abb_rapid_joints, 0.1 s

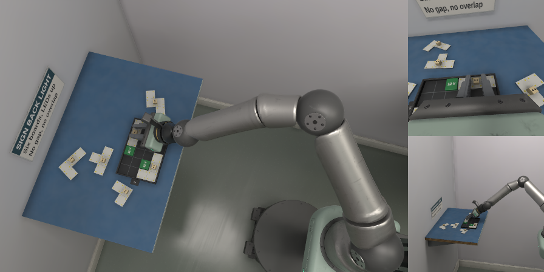R joints 49 57 45 94 37 -14 103, 749 -173 980, 80 0 -60, 0 -100 0, 23. Torso joints 587. Base. Camera 457 66 1983, 7 -27 -96, -97 -26 0
MoveAbsJ [48.6,57.0,45.4,94.3,37.5,-13.9,103.1], vmax, fine, tool0;
g_MoveTo 22.9;
Set_torso [586.8];
Set_base [0.0,0.0,0.0];

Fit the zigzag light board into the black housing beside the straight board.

MoveAbsJ [48.3,55.9,44.9,94.5,38.4,-13.3,103.1], vmax, fine, tool0;
Set_base [-0.1,0.0,0.0];
